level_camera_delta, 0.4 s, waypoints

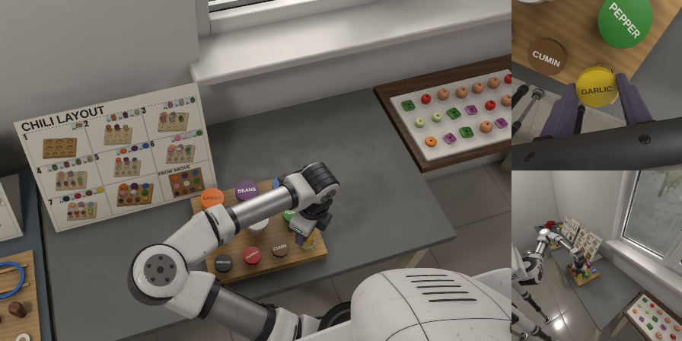R 145 1074 521, 0 100 0, 55 0 84, 43. Base. Camera 1165, 2 84 54, 100 -3 0

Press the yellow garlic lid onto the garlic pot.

R509513496500500500490 B500500500
